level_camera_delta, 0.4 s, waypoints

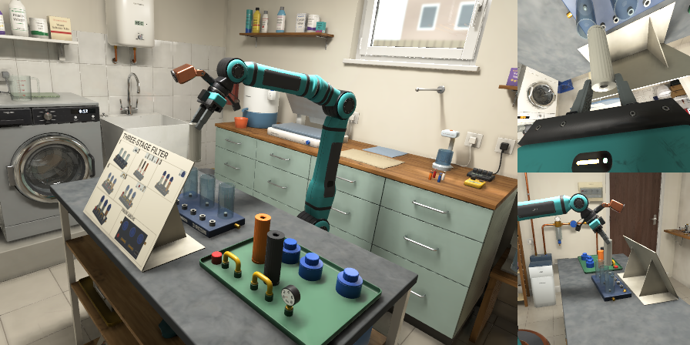R -197 217 1130, -48 82 -31, 54 -1 -84, 40. Base. Camera 1378, 2 31 95, 100 -7 0

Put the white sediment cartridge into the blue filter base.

R484521517501504501490 B500500500
